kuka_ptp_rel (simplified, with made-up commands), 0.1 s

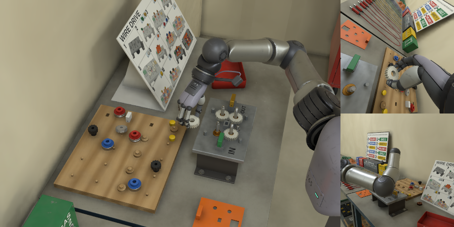R joints 127 106 74 127 -77 -75 -14, 366 -286 162, 1 0 -100, 79 61 1, 31, tips 13 18 104, 20 62 105, 5 61 105, -8 36 47. Torso joints 694. Base. Camera 575 604 1075, -12 -71 -70, -99 16 1

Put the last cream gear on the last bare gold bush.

PTP_REL {A1 0.52, A2 2.70, A3 1.25, A4 1.01, A5 2.60, A6 -3.22, A7 -3.76}
GRIP(16.4)
